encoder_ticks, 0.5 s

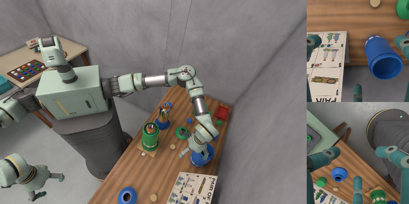R joints 101 39 -92 123 -115 109 77, 400 -149 296, 0 0 -100, -88 48 0, 68, tips 0 -42 147, 36 21 147, -36 21 147. L joints -36 111 23 90 -100 90 144, 422 542 271, 0 0 -100, -95 31 0, 130, tips 0 73 147, 63 -37 147, -63 -36 147. Torso joints 428. Base. Camera 623 235 1025, -60 20 -78, 27 96 4
3197,2492,1006,3448,738,3292,2925,68,0,-42,147,36,21,147,-36,21,147,1636,3308,2314,3075,914,3077,3687,130,0,73,147,63,-37,147,-63,-36,147,428,0,0,2048

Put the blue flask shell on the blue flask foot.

3197,2493,1006,3448,738,3292,2925,68,0,-42,147,37,21,147,-37,21,147,1512,3314,2325,2804,996,3052,3714,130,0,73,147,63,-37,147,-63,-36,147,428,0,0,2048
